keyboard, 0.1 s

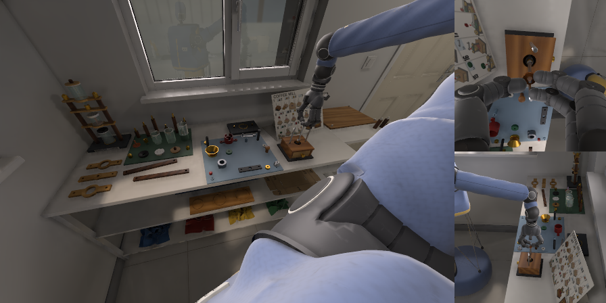R 412 433 713, -5 100 -7, 17 -7 -98, 6, tips 0 -17 159, 15 14 160, -15 8 159. Base. Camera 629, 0 66 75, 100 0 0

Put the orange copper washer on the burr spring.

> f2 x6
